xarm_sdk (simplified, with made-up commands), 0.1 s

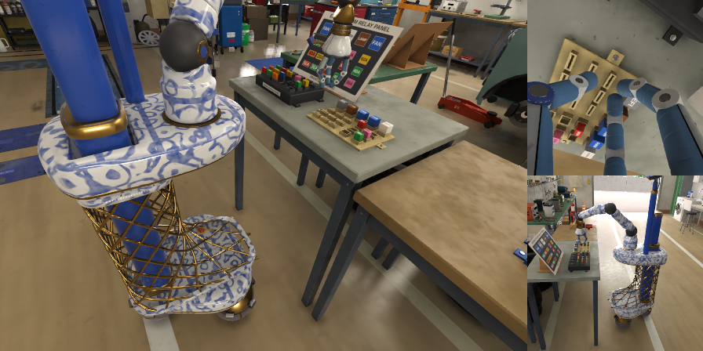R 542 -24 960, -1 0 -100, 100 2 -1, 17, tips 0 -29 147, 9 5 147, -9 5 148. Base. Camera -129 -655 1254, 44 64 -63, 85 -52 7
arm.set_servo_cartesian([542.3, -24.1, 960.2, -179.6, -0.3, 91.0])
arm.set_gripper_position(104)
arm.move_thumb(0.0, -28.6, 147.0)
arm.move_index(9.1, 5.4, 147.3)
arm.move_middle(-9.4, 5.3, 147.6)
base.move(0.0, 0.0, 0.0)

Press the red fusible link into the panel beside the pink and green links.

arm.set_servo_cartesian([549.4, -76.8, 959.9, -179.7, -0.1, 91.0])
arm.set_gripper_position(105)
arm.move_thumb(0.0, -28.7, 147.0)
arm.move_index(9.1, 5.5, 147.3)
arm.move_middle(-9.6, 5.3, 147.6)
